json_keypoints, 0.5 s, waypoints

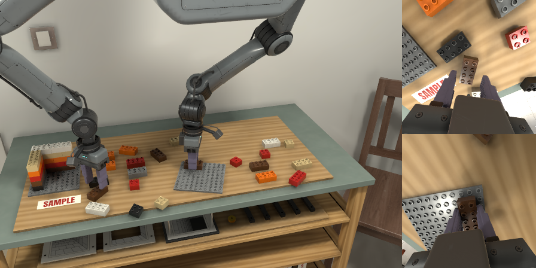R 201 26 34, 0 1 -100, 92 -39 0, 31. L 146 356 65, 1 0 -100, -70 -72 0, 48. Base. Camera -861 287 787, 83 -23 -50, -27 -96 -1
{"right": {"points": [200.4, 24.0, 154.4, 177.5, 35.6, 34.5, 224.0, 15.9, 34.3]}, "left": {"points": [145.5, 355.9, 185.2, 122.5, 331.5, 65.1, 169.8, 380.0, 65.3]}, "base": [0.0, 0.0, 0.000]}

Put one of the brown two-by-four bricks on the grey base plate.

{"right": {"points": [199.5, 25.8, 154.4, 170.2, 37.7, 34.4, 228.8, 13.0, 34.5]}, "left": {"points": [144.6, 355.0, 185.2, 121.5, 330.6, 65.1, 168.8, 379.0, 65.3]}}
